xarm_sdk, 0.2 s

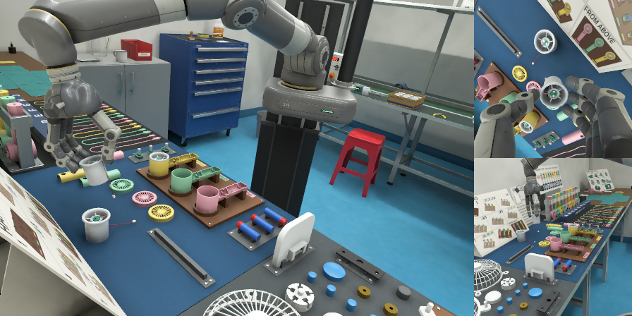R 558 -453 138, -3 24 -97, 12 -96 -24, 52, tips 0 -37 176, 30 31 178, 0 38 179, -30 31 177. Base. Camera 1206 -52 502, -90 -10 -42, -16 98 12
arm.set_servo_cartesian([557.8, -453.1, 137.7, -165.9, -0.1, 7.2])
arm.set_gripper_position(288)
arm.move_thumb(0.0, -36.8, 175.7)
arm.move_index(30.3, 31.4, 177.7)
arm.move_middle(0.0, 38.1, 178.8)
arm.move_ring(-30.3, 30.7, 177.0)
base.move(0.0, 0.0, 0.0)

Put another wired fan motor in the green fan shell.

arm.set_servo_cartesian([556.3, -453.8, 138.5, -165.9, 0.0, 4.3])
arm.set_gripper_position(206)
arm.move_thumb(0.0, -33.7, 175.7)
arm.move_index(30.3, 32.4, 177.7)
arm.move_middle(0.0, 30.7, 177.8)
arm.move_ring(-30.3, 31.1, 177.4)
base.move(0.1, 0.0, 0.0)
